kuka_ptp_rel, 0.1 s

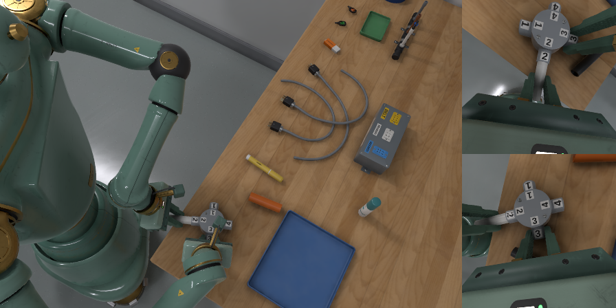R joints 41 47 -48 108 -131 84 -61, 447 -163 17, 7 49 -87, 99 -16 -1, 23. L joints 90 -10 -117 103 -160 94 90, 367 -102 15, 47 -9 -88, -15 -99 2, 19. Torso joints 312. Camera 432 -388 990, 8 43 -90, 100 -6 6

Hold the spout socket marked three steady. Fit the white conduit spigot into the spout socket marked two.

R: PTP_REL {A1 0.02, A2 -0.02, A3 -0.01, A4 -0.06, A5 0.03, A6 0.00, A7 -0.04}
R: GRIP(13.8)
L: PTP_REL {A1 -0.06, A2 0.04, A3 0.06, A4 -0.42, A5 0.10, A6 -0.22, A7 -0.22}
L: GRIP(0.4)
